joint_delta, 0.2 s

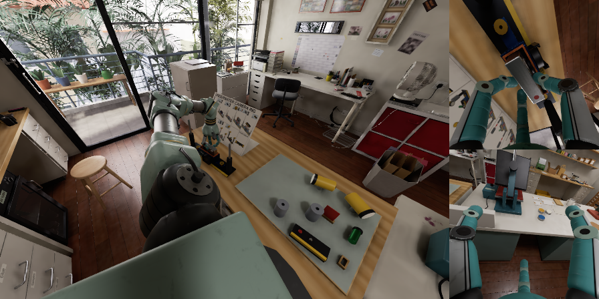R joints 138 53 105 124 47 129 58, 271 -543 280, 95 10 -29, 2 -97 -25, 142, tips 0 -82 147, 71 41 147, -71 41 147. L joints 56 92 -83 65 -102 84 150, 252 732 106, -7 -2 -100, -91 -40 7, 26, tips 0 26 147, 13 -13 144, -14 -13 144. Torso joints 487. Base. Head 66 41. Camera 57 78 670, 30 69 -66, 92 -40 0

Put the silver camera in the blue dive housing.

R500500500499500500500500 L485489486491526466508486t500486495i494509496m504508497 B500500500
